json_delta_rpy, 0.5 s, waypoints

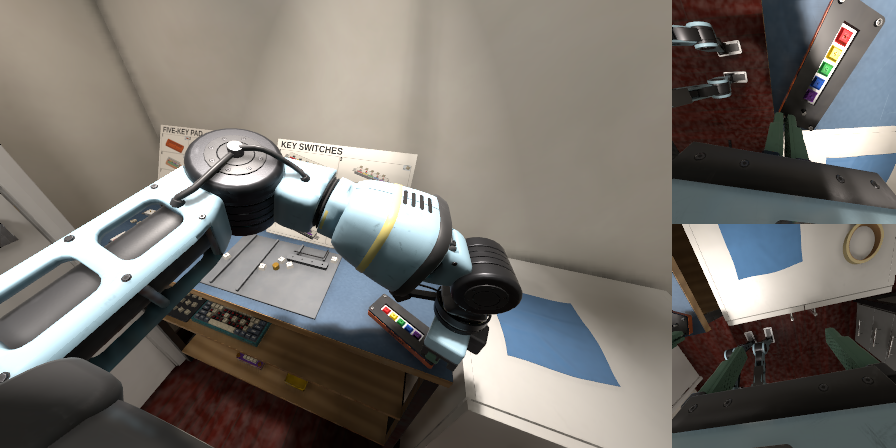R 415 -377 200, 0 0 -100, 0 -100 0, 110. L 425 -81 47, 0 0 -100, 95 -31 0, 5. Base. Camera 195 28 470, 76 25 -60, 32 -95 0

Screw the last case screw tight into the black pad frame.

{"right": {"position": {"x": -0.5, "y": 0.6, "z": -0.4}, "rotation": {"roll": -0.1, "pitch": -0.2, "yaw": 0.0}}, "left": {"position": {"x": 0.0, "y": 0.0, "z": -12.0}, "grip": 0.00}, "base": {"forward": 0.0, "left": 0.1, "turn_left": 0.0}}
